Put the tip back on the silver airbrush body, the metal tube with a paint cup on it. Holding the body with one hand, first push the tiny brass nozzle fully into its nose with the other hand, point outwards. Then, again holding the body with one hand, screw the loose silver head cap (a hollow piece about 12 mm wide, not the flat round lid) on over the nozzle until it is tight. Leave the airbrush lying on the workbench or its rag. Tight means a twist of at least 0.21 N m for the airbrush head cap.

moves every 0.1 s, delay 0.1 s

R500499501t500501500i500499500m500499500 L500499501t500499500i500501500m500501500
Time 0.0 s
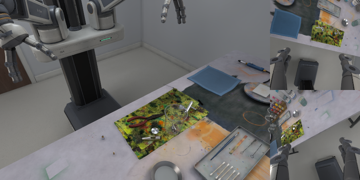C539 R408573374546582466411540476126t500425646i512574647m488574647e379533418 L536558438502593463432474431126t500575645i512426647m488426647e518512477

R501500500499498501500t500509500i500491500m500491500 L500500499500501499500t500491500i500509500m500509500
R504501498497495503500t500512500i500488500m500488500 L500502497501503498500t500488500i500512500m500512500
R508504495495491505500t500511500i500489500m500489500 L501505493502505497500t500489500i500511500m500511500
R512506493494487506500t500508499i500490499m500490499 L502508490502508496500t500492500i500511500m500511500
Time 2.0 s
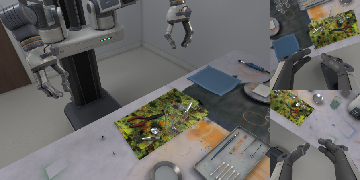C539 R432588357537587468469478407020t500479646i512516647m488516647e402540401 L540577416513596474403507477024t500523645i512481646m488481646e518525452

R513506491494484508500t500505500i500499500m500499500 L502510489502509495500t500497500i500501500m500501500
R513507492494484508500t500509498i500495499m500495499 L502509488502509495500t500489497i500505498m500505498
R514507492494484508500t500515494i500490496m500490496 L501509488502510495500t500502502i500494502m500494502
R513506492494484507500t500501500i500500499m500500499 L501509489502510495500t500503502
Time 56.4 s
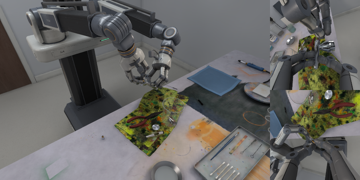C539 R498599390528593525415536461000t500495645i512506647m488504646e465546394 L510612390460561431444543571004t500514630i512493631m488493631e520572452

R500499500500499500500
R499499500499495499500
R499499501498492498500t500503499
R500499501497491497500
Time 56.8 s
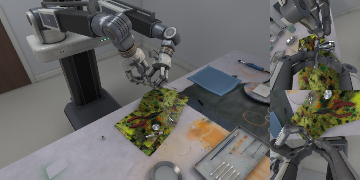C539 R498599390528593525415536461000t500494645i512506647m488504646e466546393 L510612390460561431444543571004t500514630i512493631m488493631e520572452

R500499501497492497500
R500499501498495499500
R500499501500501500500 L499498501500500501500
R500498501502506502500
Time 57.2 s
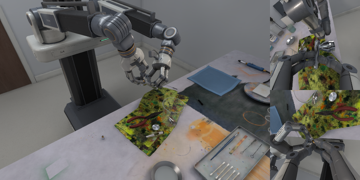C539 R498599390528593525421537451000t500494645i512506647m488504646e465546394 L510612390460561431444543571004t500514630i512493631m488493631e520572452

R499499501503509502500
R499499500503509502500
R499499500502506502500
hold
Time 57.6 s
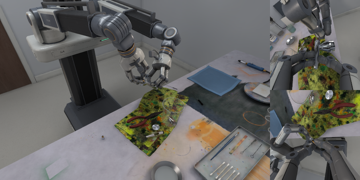C539 R498599390528593525416537459000t500494645i512506647m488504646e465546394 L510612390459560431444543571004t500514630i512493631m488493631e520573452

R500499501499498499500 Lt500482488i500518484
R500499501498494498500
R499499501497492498500
R500499501498493498500
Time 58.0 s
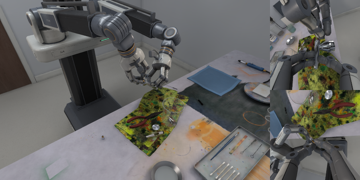C539 R498599390528593526416536459000t500494645i512506647m488504646e465546394 L510612390459560431444543571004t500514630i512493631m488493631e520573452

R500499501
R499499500500500500500
hold
hold
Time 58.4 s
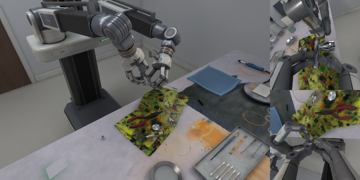C539 R498599390528593526420537454000t500494645i512506647m488504646e465546393 L510612390459560431444543571004t500514630i512493631m488493631e520573452

R500499501
hold
hold
R500498501
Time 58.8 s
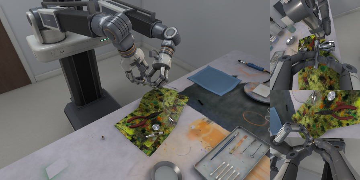C539 R498599390528593525419537454000t500494645i512506647m488504646e465546394 L510612390459560431444543571004t500514630i512493631m488493631e520573452

R500497500
R500497500
hold
hold
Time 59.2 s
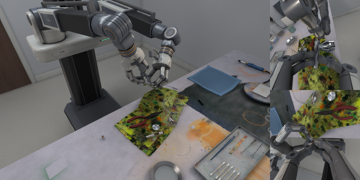C539 R499599390528593525419537454000t500494645i512506647m488504646e466546393 L510612390459560431444543571004t500514630i512493631m488493631e520573452

R499498501
R499497502
hold
hold
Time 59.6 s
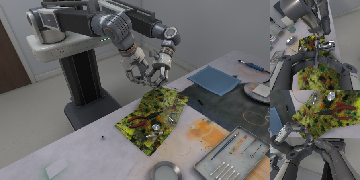C539 R498599390528593525419537454000t500494645i512506647m488504646e466546394 L510612390459560431444543571004t500514630i512493631m488493631e520573452

hold
R498498500
R497497500
R496497500
R496498500
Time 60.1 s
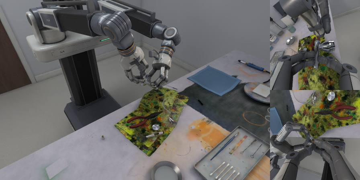C539 R498598390528593525419537454000t500494645i512506647m488504646e465545393 L510612390459560431444543571004t500514630i512493631m488493631e520573453

Rt500504498
hold
hold
R500498501500499502500
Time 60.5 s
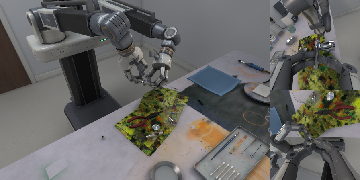C539 R497598390528593525419537454000t500495645i512506647m488504646e464545393 L510612390459560431444543571004t500514630i512493631m488493631e520573452

R500498501500498504500
R501498500501497506500
R502498500502497507500
R502498500502497506500
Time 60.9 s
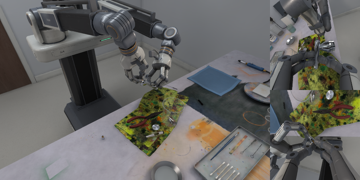C539 R497598389522594527419533452000t500495645i512506647m488504646e468544392 L510612390459560431444543571004t500514630i512493631m488493631e520573452

R501498501501497505500
hold
hold
hold
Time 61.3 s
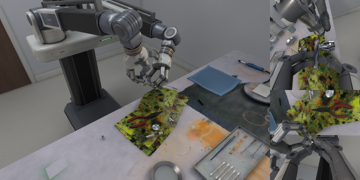C539 R498598389514595529418528450000t500495645i512506647m488504646e473544391 L510612390459560431444543571004t500514630i512493631m488493631e520573453

R500500501
hold
R501500501
R501500501
R501501501
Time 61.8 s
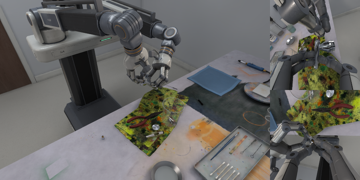C539 R498598390515595529418528450000t500495645i512506647m488504646e473544391 L510612390459560431444543571004t500514630i512493631m488493631e520573453

R501501501
hold
hold
hold
hold
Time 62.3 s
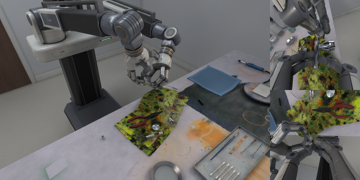C539 R499599390515595529418528450000t500495645i512506647m488504646e473545391 L510612390459560431444543571004t500514630i512493631m488493631e520573453

R499499501500499500500 L499498500499500499500
R499499502500498499500 L499498500499501498500
R499499502500498499500 L499498501499502498500
R499499501499498499500
R499499501 L499498501499501499500
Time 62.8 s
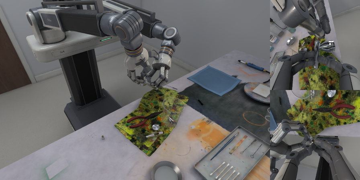C539 R499599390515595529419529448000t500495645i512506647m488504646e473545391 L510612390459560431446545571004t500514630i512493631m488493631e520573452

R499499501500499500500
hold
R500499501
hold
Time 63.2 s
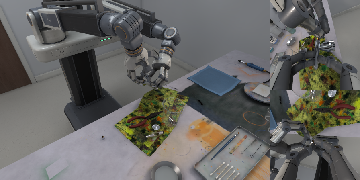C539 R498599390514595529420528447000t500495645i512506647m488504646e473545391 L510612390459560431447546571004t500514630i512493631m488493631e520573453

hold
L499498501500500499500
L499498500499501499500
R499499501 L499498500499501499500
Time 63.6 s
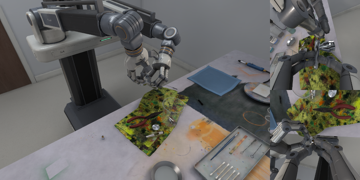C539 R499599390514595529420528447000t500495645i512506647m488504646e473545391 L510612390460560431447546571004t500514630i512493631m488493631e520572453

L500498501499501499500
R499499502 L500498501499501498500
hold
hold
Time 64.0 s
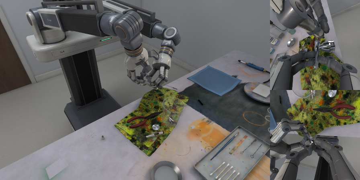C539 R498599390514595529420528447000t500495645i512506647m488504646e473545391 L510611390460560431449548572004t500514630i512493631m488493631e520573453

Ri500495498
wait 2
R498498500
hold
R498497500 L499498501501500501500
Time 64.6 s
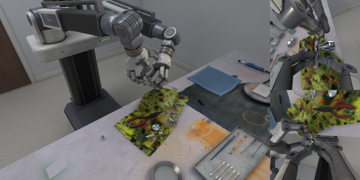C539 R498599390514595529420528447000t500495645i512506647m488504646e473545391 L511611390460560431449548572004t500514630i512493631m488493631e520572453

R498497501 L499499501501499502500
L499499501501498502500
L499499501501498502500
R499498500 L500498500502498502500
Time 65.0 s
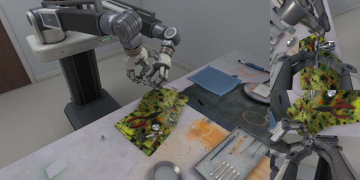C539 R498599390514595529420528447000t500495645i512506647m488504646e472544391 L510612390459560431447546571004t500514630i512493631m488493631e520573453

L500498500502497503500
hold
Li500519483
hold
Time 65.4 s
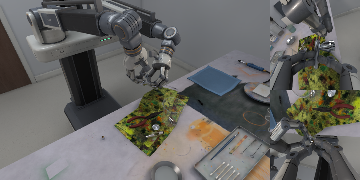C539 R498598390514595529420528447000t500495645i512506647m488504646e472544391 L510611390460560431444543571004t500514630i512493631m488493631e520572453

hold
R499499502498502499500
R499499502497504497500
R498498503496504497500
R499498502497504497500
